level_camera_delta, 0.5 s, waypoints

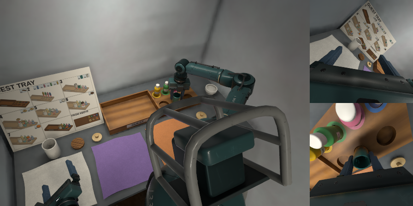R 191 841 805, 1 100 -8, 100 0 7, 45. L -284 743 294, -52 23 82, 64 -53 55, 110. Base. Camera 903, 6 74 67, 100 -8 0

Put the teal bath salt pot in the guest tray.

R500513500500500500496 L500499500500500501500 B500500500
